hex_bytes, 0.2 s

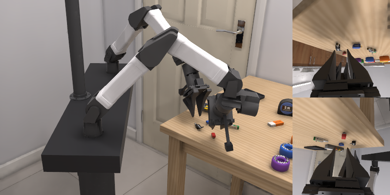R 253 593 1035, 2 65 76, -100 2 1, 27. L 199 610 1172, 21 72 -66, 93 6 36, 28. Camera 649, 0 42 91, 100 0 0

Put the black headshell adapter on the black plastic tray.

8377F48327BD7F279CA398008008008008008009E2
